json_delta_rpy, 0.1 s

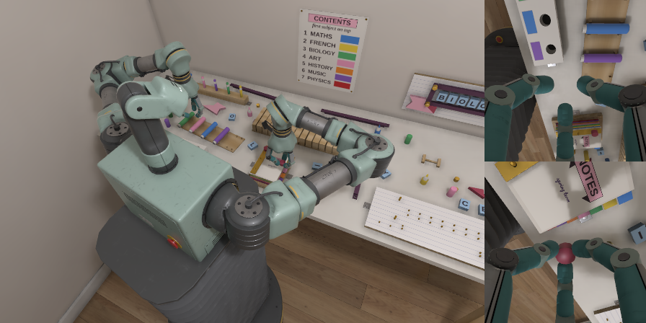R 400 -76 130, 0 -1 -100, 67 -74 0, 17, tips 0 -16 146, 15 8 146, -14 8 146. L 369 303 215, 0 -1 -100, 85 52 0, 29, tips 0 23 147, 19 -11 147, -20 -11 147. Base. Camera -193 -453 996, 46 44 -77, 59 -80 -10

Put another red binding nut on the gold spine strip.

{"right": {"position": {"x": 3.2, "y": 20.3, "z": -2.1}, "rotation": {"roll": -0.2, "pitch": 0.1, "yaw": 3.9}, "grip": 0.01}}
